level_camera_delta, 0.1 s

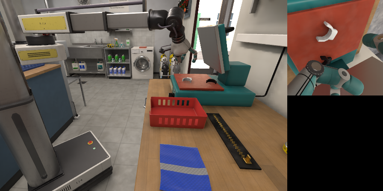R 214 155 751, 35 82 46, 49 -58 65, 73, tips 0 29 102, 45 26 147, -45 26 147. Camera 1247, 0 42 91, 100 1 0

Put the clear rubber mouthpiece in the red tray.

R500526500502500499499t500500499i500500499m500500499
